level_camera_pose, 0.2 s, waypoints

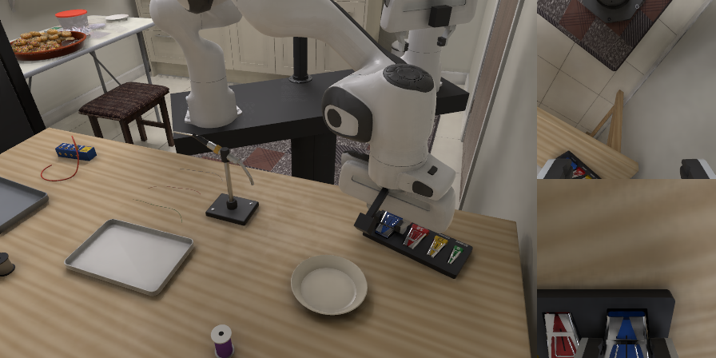R 197 486 544, 4 100 5, -75 0 66, 34. L 326 264 873, 0 100 0, 97 0 23, 80. Camera 514, -3 57 82, 100 5 0
R549621386504600505425500566034 L582566468500600500597500523080

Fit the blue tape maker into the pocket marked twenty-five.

R549622386504600506425499567028
